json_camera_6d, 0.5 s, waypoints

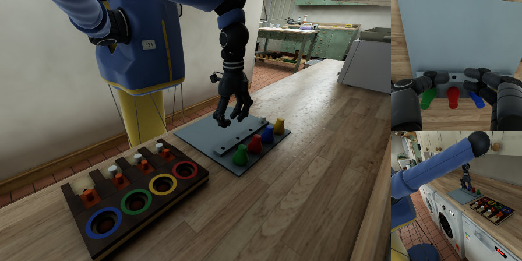R 125 -30 650, 9 84 54, 72 -43 55, 27, tips 0 -26 158, 15 24 160, -15 24 160. Camera 1310, 1 -84 -54
{"arm": {"position": [0.125, -0.030, 0.650], "rotation": [-0.689, -0.342, 0.639, 0.720, -0.427, 0.547], "gripper": 0.027, "thumb": [0.000, -0.026, 0.158], "index": [0.015, 0.024, 0.160], "middle": [-0.015, 0.024, 0.160]}}

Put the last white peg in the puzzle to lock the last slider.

{"arm": {"position": [0.255, -0.065, 0.721], "rotation": [-0.689, -0.338, 0.641, 0.719, -0.432, 0.545], "gripper": 0.028, "thumb": [0.000, -0.026, 0.158], "index": [0.015, 0.025, 0.160], "middle": [-0.015, 0.025, 0.160]}}
